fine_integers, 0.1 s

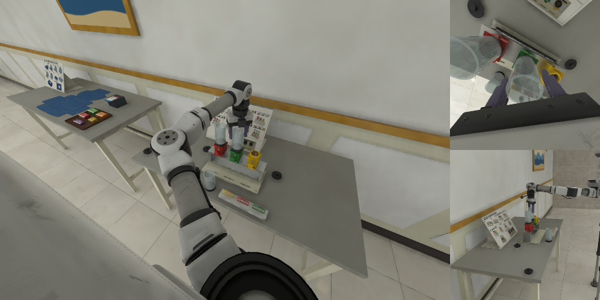R 796 251 261, 0 0 -100, 65 -76 0, 66. Base. Head 27 44. Camera 243 38 721, 64 33 -69, 46 -89 0
79571,25118,26143,-29448,-10885,11,6606,0,0,0,4788,7605

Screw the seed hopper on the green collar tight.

79568,25114,26130,-26135,-17405,18,6606,9,25,0,4788,7605
